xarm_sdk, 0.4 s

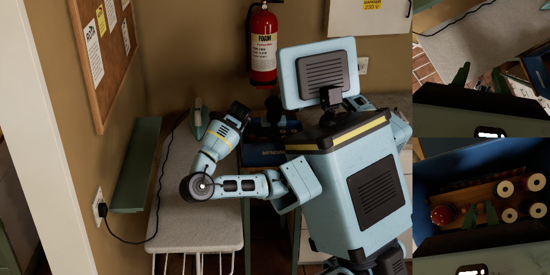R 511 -77 978, 25 -18 -95, -57 -82 1, 21. L 333 337 1164, 41 11 -90, 26 -96 0, 50. Base. Camera -845 1128 2095, 73 -45 -52, -55 -83 -6
right.set_servo_cartesian([511.3, -77.3, 978.2, 179.5, -18.0, -34.3])
right.set_gripper_position(163)
left.set_servo_cartesian([332.6, 337.3, 1163.6, 179.9, -25.3, 15.4])
left.set_gripper_position(383)
base.move(0.0, 0.0, 0.0)

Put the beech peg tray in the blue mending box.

right.set_servo_cartesian([511.1, -77.7, 975.6, 179.7, -18.1, -34.3])
right.set_gripper_position(0)
left.set_servo_cartesian([332.4, 337.4, 1163.6, 179.8, -25.3, 15.4])
base.move(0.1, 0.1, 0.0)
